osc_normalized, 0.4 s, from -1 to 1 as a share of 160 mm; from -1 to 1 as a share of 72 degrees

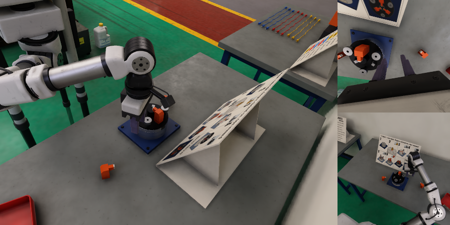R 736 49 978, 1 0 -100, 48 -88 0, 38. Base. Camera 1065 -232 1467, -44 55 -71, 70 70 12

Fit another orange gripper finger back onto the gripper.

[0.051, -0.512, -0.177, 0.003, -0.001, 0.311, 0.31, 0.000, 0.000, 0.000]
